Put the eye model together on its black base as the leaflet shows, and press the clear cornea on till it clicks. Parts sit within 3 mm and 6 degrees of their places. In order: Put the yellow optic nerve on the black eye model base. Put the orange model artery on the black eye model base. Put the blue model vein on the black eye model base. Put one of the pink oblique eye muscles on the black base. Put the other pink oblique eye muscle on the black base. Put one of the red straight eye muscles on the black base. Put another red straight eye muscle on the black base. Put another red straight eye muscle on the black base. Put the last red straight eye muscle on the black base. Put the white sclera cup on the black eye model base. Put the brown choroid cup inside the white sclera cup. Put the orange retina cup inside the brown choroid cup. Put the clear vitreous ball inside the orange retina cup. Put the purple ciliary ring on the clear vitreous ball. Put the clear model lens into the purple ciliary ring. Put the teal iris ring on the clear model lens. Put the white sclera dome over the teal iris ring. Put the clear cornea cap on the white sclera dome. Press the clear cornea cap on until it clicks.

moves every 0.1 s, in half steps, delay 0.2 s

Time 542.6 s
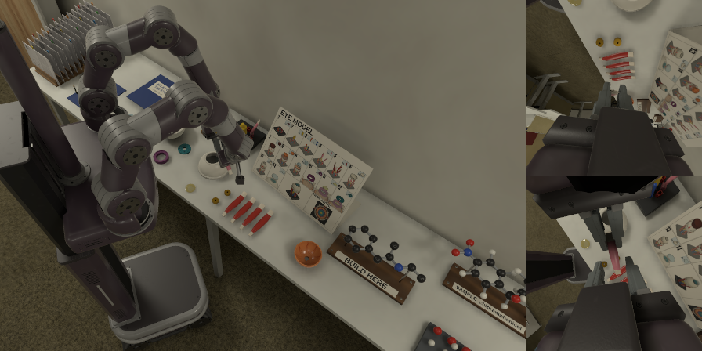C553 R478763459479588543591501542040e461653414 L475768472520590461589499545015e436653487

R509552478460542500500 L512514589526506495500
R507580485454552498500 L516510607532508495500
R504588488456556495500 L517506611533510496500
R502588489460556491497 L516504607534510500500
R503590490469558492500 L515502605533510503500
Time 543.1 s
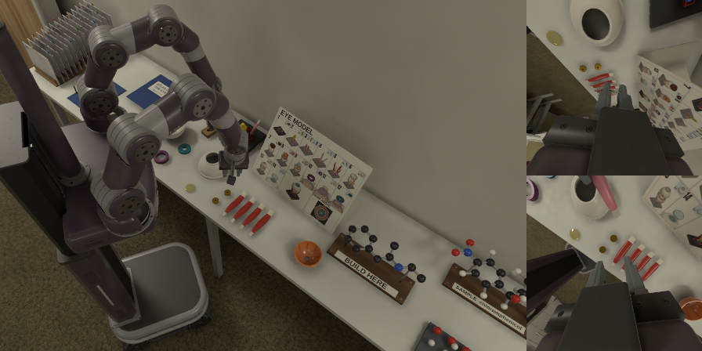C553 R481777454491598516600509502036e464657425 L478772496523595480592486537015e436655495

R501598491478562493500 L516502612534510507500
R501598491487564494500 L518502617534510511500
R502590493496558495500 L518504619533512514500
R500570496499546498500 L516504620532512516500
R498548494502532499500 L515506620530512519500
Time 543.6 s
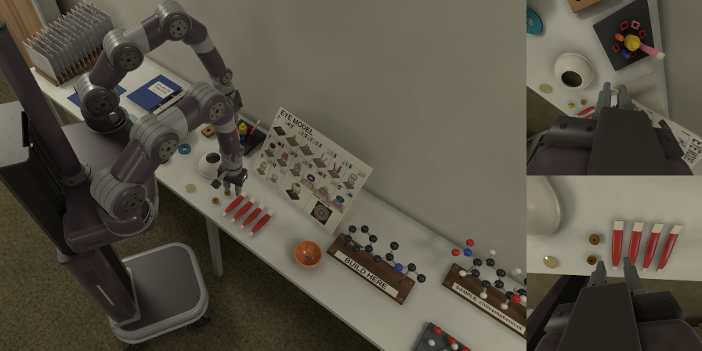C553 R482802452499600499586500450033e468677438 L483773525515599505596484523015e441658504

R499524496502518499500 L514518612526510518500
L512534602524510519500
L510548584519508516500
L508556563515506512500
L504550539511504507500
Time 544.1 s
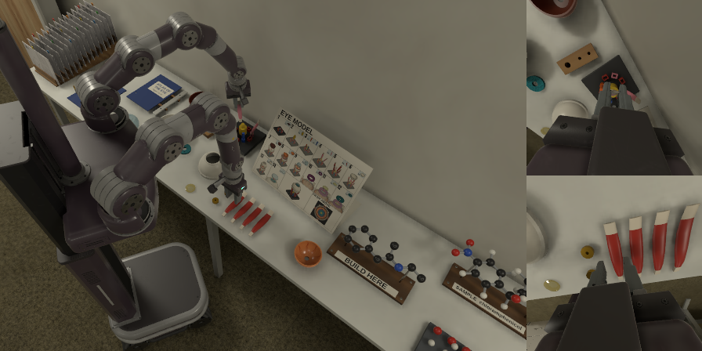C553 R482809452500600500577500437033e469683438 L487781553500597524599497512015e446675513

L501534521508502504500
L500518506
hold
L499498498500500500500
hold
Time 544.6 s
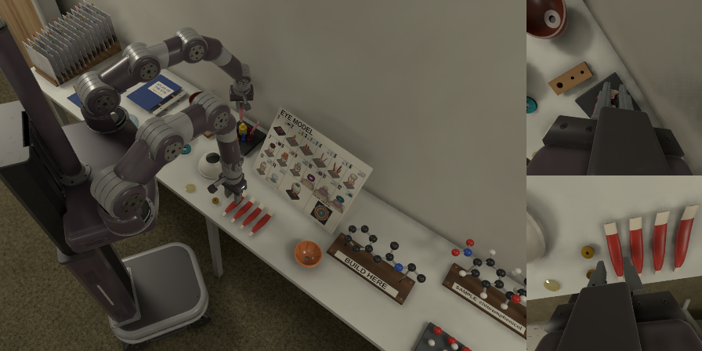C553 R482809452500600500577500437033e469683438 L488789559497596529599500510015e448685515

hold
hold
L499498496
hold
L500498494
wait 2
